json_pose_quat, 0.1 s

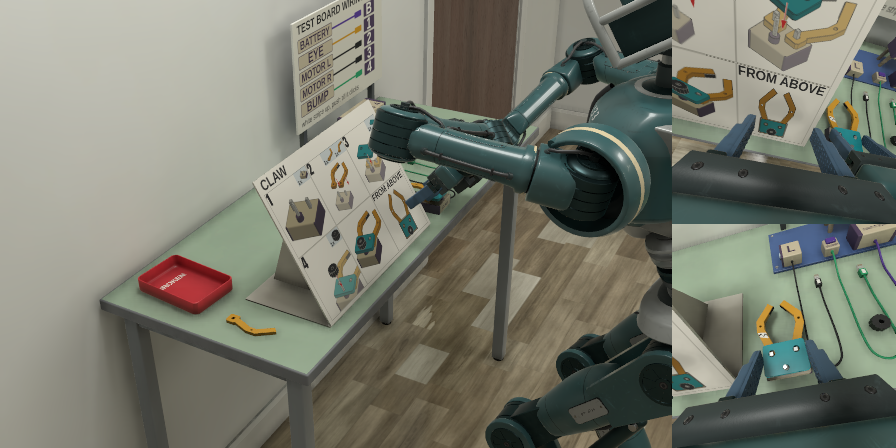R 515 -33 46, 67 14 -73, 21 -98 0, 59. L 459 99 109, 68 15 -72, 20 -98 -1, 76. Base. Camera -498 1438 999, 57 -64 -50, -76 -65 -3
{"right": {"position": [0.515, -0.033, 0.046], "rotation": [0.039, -0.925, -0.097, -0.366], "gripper": 0.059}, "left": {"position": [0.459, 0.099, 0.109], "rotation": [0.043, -0.921, -0.094, -0.375], "gripper": 0.076}, "base": [0.000, 0.000, 0.000]}

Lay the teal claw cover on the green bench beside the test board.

{"right": {"position": [0.515, -0.033, 0.050], "gripper": 0.049}}
